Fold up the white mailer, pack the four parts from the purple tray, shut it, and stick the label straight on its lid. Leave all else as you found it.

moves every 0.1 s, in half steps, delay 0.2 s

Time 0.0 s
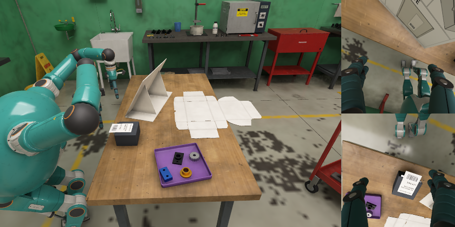C532 R420627441500600499463501593126t500425646i512574647m488574647e437582370 L413642538499600501537501407126t500575645i512426647m488426647e352596577

hold
R500496500 L500496500
R500486500e510506507 L500486500e503504503
R498474499e516502511 L500472500e507500504
R500462500e514490510 L500462500e506486502
R498452499501500498500e507480510 L500452500501500498500e504476499
R498446499e506476510 L498446499e505474497
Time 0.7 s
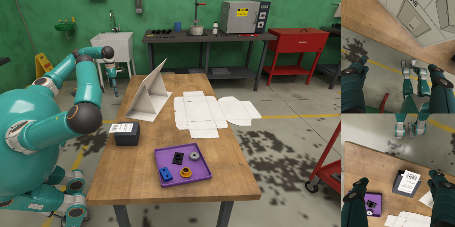C532 R419621441500600499463501593126t500425646i512574647m488574647e439581372 L413636538500600501537501407126t500575645i512426647m488426647e353594578

R498448499e502472507 L498446499e505470497
R500454500e499468504 L500452500e501466496
R500460500e498468501 L500460500e499466496
R500460500e496466501 L500460500501500498500e499466496
R498456499501500498500e494464500 L500456500e497462495
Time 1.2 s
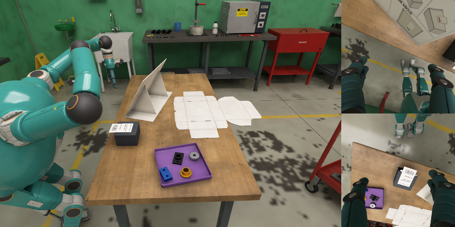C532 R419608440501600500464501593126t500425646i512574647m488574647e439573374 L413622538500600501537501407126t500575645i512426647m488426647e353586577

R498458499e492464500 L498458499e498462493
R500466500e492468498 L498464499e498466493
R500464500e492468500 L500462500e496466493
R498464499e490466497 L500462500e494462492
R498464499e487466496 L498464499e493462490
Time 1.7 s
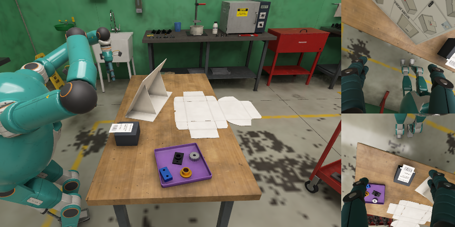C532 R419597440502600500463501593126t500425646i512574647m488574647e437564374 L413611538501600501537500407126t500575645i512426647m488426647e352576575

R500460500e485462496 L499462498e491460487
R500456500e480460497 L500458500e490456485
R500464500e480468497 L500466500e490462483
R501474502e478476496 L502476501e491470481
R505486504499500502500e478484496 L504488501499500502500e491476479
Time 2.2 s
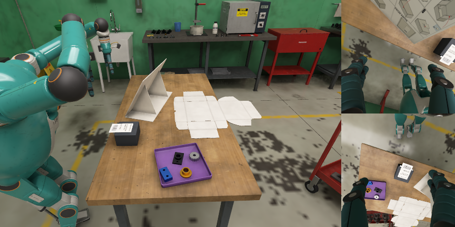C532 R419586440502600500464501593126t500425646i512574647m488574647e433554373 L412601537501600501537500407126t500575645i512426647m488426647e350566571

R506500502499500504500e489502501 L504504501499500504500e498494485
R506508502499500504500e501514504 L503512503e504508495
hold
hold
hold
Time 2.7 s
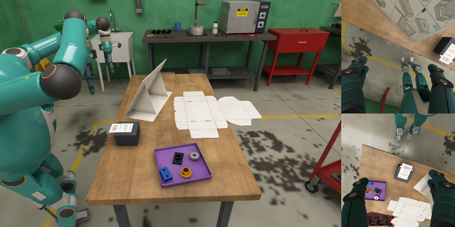C532 R420586441499600499463501593126t500425646i512574647m488574647e431554373 L413601538499600500537501407126t500575645i512426647m488426647e349564568

hold
E505511
E514534
E522555
E524560
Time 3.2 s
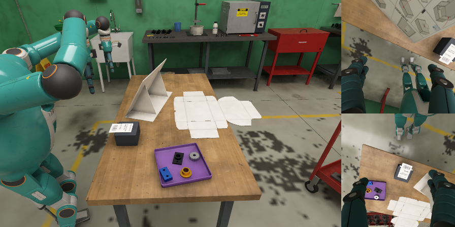C532 R420585441500600499463501593126t500425646i512574647m488574647e430554373 L413600538499600500537501407126t500575645i512426647m488426647e349564568

E518544
hold
hold
hold
hold
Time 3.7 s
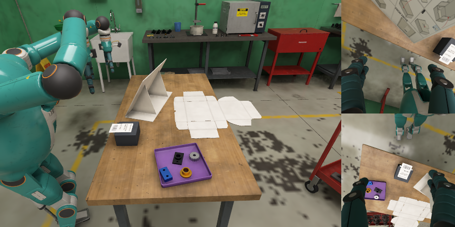C532 R420585441500600499463501593126t500425646i512574647m488574647e430554373 L413600538499600500537501407126t500575645i512426647m488426647e349564568

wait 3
B499499501
B498496503
B496493505
B495490506
B494488508
B492485510
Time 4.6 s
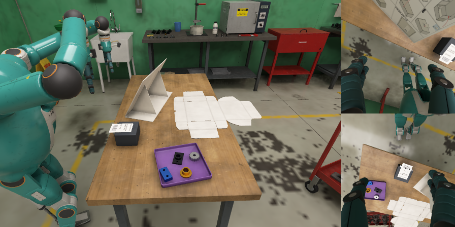C532 R419585440500600499462501593126t500425646i512574647m488574647e431554371 L412600537499600500538501407126t500575645i512426647m488426647e347564566

B491483512
B489480513
B488478515
B487475517
B486473518
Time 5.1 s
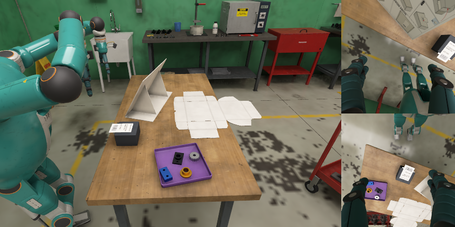C532 R418585433500600499459501591126t500425646i512574647m488574647e433554365 L407600530499600500542501409126t500575645i512426647m488426647e340564556

L501500498 B485471519
B484469521
B483467522
B482466523
B482465524
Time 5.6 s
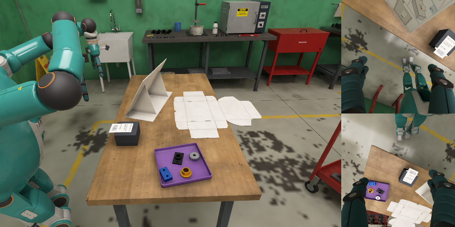C532 R417585423500600499452501588126t500425646i512574647m488574647e437554356 L399600518499600500548501412126t500575645i512426647m488426647e330564538

B481463525
B480462526
B480461526
B480460527
B479459527
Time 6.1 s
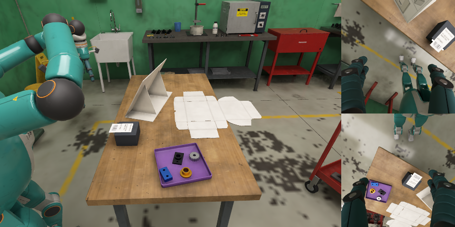C532 R417585409500600499444501583126t500425646i512574647m488574647e443554344 L389600502499600500556501417126t500575645i512426647m488426647e319564516

B479459527
B479460527
B479460527
B480460527
B480460527
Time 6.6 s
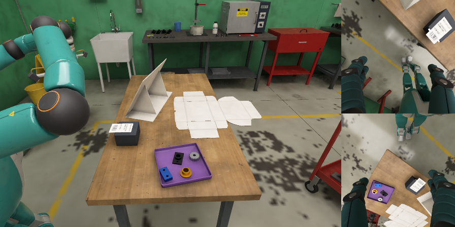C532 R418585393500600499436501577126t500425646i512574647m488574647e450554332 L381600483499600500564501423126t500575645i512426647m488426647e310564490

B480461527
B480461526
B481463525
B481464524
B482465524
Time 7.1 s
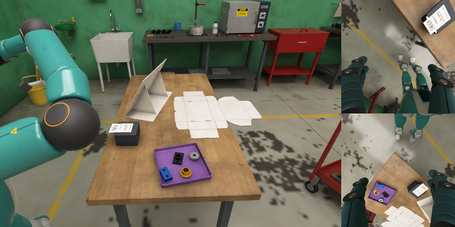C532 R421585379500600499429501570126t500425646i512574647m488574647e459554321 L375600465499600500572501430126t500575645i512426647m488426647e304564465

B483467522
B484468521
B484470520
B485473519
B487475517
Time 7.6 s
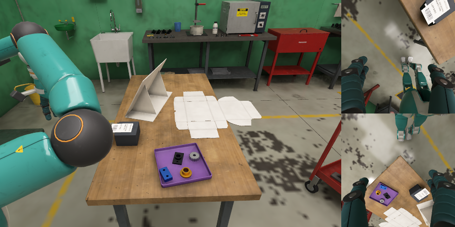C532 R424585367500600499423501564126t500425646i512574647m488574647e467554312 L371600449499600500577501437126t500575645i512426647m488426647e300564443

R498500501 B488477516
B489479514
B490481513
B491484511
B493487509
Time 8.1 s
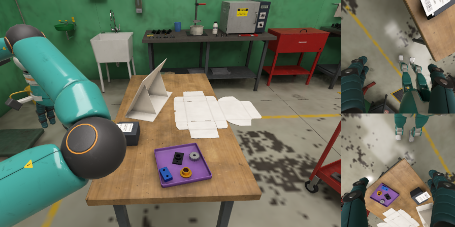C532 R427585359500600499419501559126t500425646i512574647m488574647e473554307 L369600437499600500581501441126t500575645i512426647m488426647e299564428

B495490507
B496492505
B497495503
hold
B500498502
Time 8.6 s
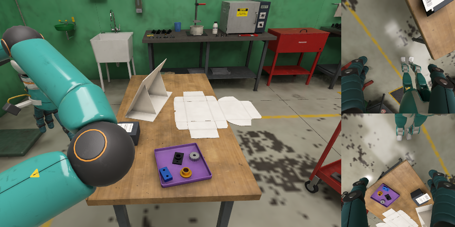C532 R429585355500600499418501557126t500425646i512574647m488574647e476554305 L369600432499600500583501444126t500575645i512426647m488426647e299564421

B500495503
B501490506
B501485508
B501481511
B501478513
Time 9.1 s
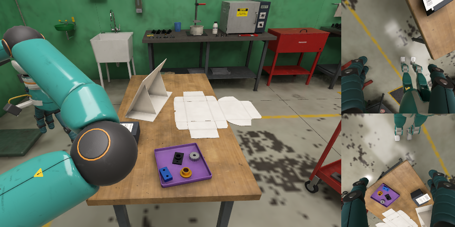C532 R430585354501600499417501555126t500425646i512574647m488574647e479554305 L369600430499600500583500445126t500575645i512426647m488426647e300564418

B502475515
B503472517
B503469519
B503466520
B503464521
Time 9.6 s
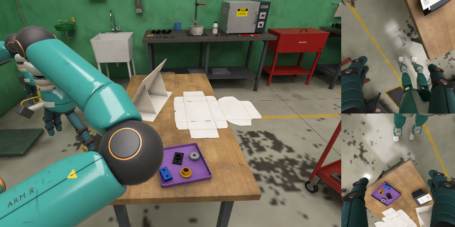C532 R439585352501600499414501551126t500425646i512574647m488574647e491554306 L374600425499600500586501450126t500575645i512426647m488426647e306564408

B503463521
B503463522
B503462523
B503462523
B503463522
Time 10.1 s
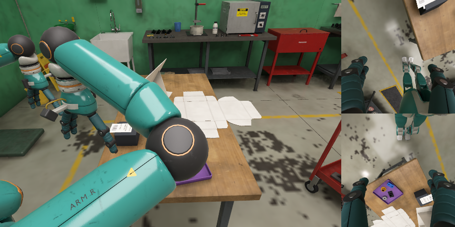C532 R452585350501600499410501544126t500425646i512574647m488574647e508554308 L382600417499600500590501457126t500575645i512426647m488426647e315564395

B504464521
B503465521
B503467519
B503470518
B502473516
